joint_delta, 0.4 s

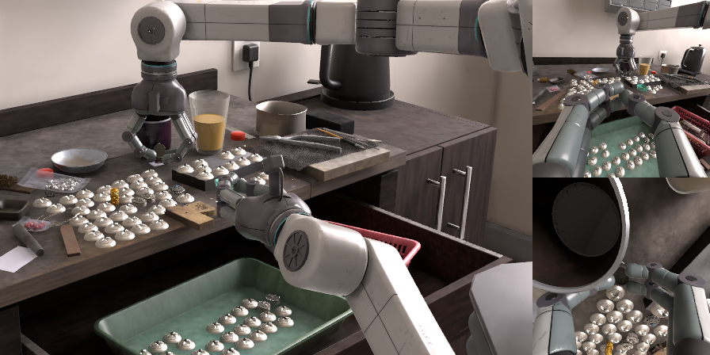R joints 85 62 -68 52 -100 87 -5, 649 -581 13, 0 0 -100, -100 9 0, 12, tips 0 -16 130, 12 13 130, -12 13 131. L joints 32 11 -66 111 -2 -19 112, 497 -233 105, 44 -90 -2, -90 -44 0, 0, tips 0 5 145, 12 -5 146, -12 -4 146. Torso joints 154. Camera 441 863 540, 2 -93 -36, -100 -3 2

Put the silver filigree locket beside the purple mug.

R492498499498501491500497t500502499i500499500m500498499 Lt500498499i500500499m500501499
